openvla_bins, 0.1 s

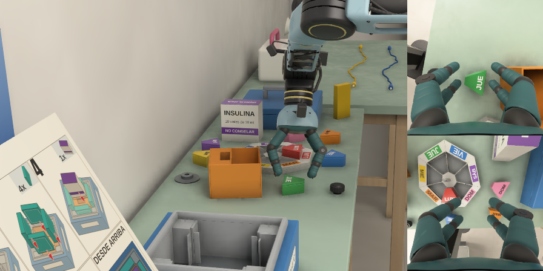R 230 -87 1634, -7 93 35, 24 -32 92, 46, tips 19 -31 131, 19 31 131, -19 31 131, -19 -31 131. L 188 72 1397, -6 99 -13, -100 -6 5, 53, tips 19 35 131, 19 -35 131, -19 -35 131, -19 35 131. Base. Camera 545, -4 -95 -30

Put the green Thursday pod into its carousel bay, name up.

128 128 128 128 128 128 106 128 128 128 128 128 128 128 128 128 128 128 128 128 130 129 128 128 128 109 128 125 128 128 133 128 128 133 128 128 123 128 128 128 128
